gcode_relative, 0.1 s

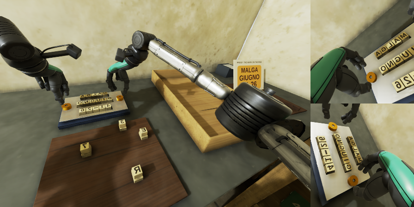R 721 11 76, 1 1 -100, 59 81 1, 40, tips 15 19 124, 24 74 125, 6 74 125, -10 40 66, -22 39 60. L 678 202 77, -1 1 -100, -98 -19 1, 39, tips 15 -20 125, 23 -74 125, 6 -74 125, -10 -40 66, -21 -39 60. Base. Head -13 14. Camera 259 -21 330, 79 -22 -58, -21 -97 8

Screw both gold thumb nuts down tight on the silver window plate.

T1 G91 G1 X0.3 Y-0.1 Z-5.1 A0.0 B0.0 C0.0 S40.1
T2 G91 G1 X-0.4 Y0.1 Z-5.6 A-0.1 B0.0 C1.9 S39.1
